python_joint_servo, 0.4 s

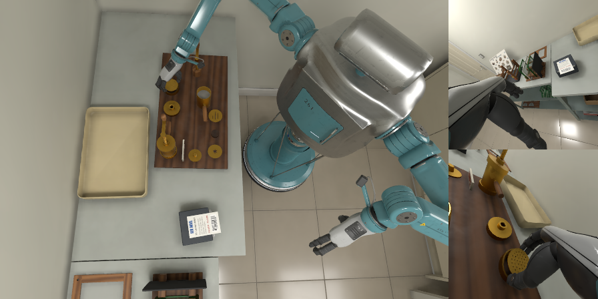R joints 20 97 -46 106 58 -22 42, 421 -509 47, 1 0 -100, 100 -7 1, 56, tips 15 11 124, 21 81 125, 4 81 126. L joints 127 69 -90 126 84 -86 57, 441 279 337, 0 0 -100, -100 0 0, 96, tips 15 12 123, 21 -106 124, 4 -106 125. Torso joints 298. Base. Camera 725 49 1142, -25 -17 -95, -76 65 9
right.servo_j([0.350, 1.697, -0.806, 1.857, 1.011, -0.381, 0.726])
right.gripper.move(0.056)
right.move_thumb(0.015, 0.011, 0.124)
right.move_index(0.021, 0.081, 0.125)
right.move_middle(0.004, 0.081, 0.126)
left.servo_j([2.224, 1.204, -1.565, 2.198, 1.469, -1.507, 0.998])
left.gripper.move(0.096)
left.move_thumb(0.015, 0.012, 0.123)
left.move_index(0.021, -0.106, 0.124)
left.move_middle(0.004, -0.106, 0.125)
torso.move(0.298)
base.move(0.000, 0.000, 0.000)

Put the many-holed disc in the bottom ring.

right.servo_j([0.346, 1.681, -0.805, 1.841, 1.010, -0.378, 0.715])
right.gripper.move(0.053)
right.move_thumb(0.015, 0.013, 0.124)
right.move_middle(0.004, 0.080, 0.126)
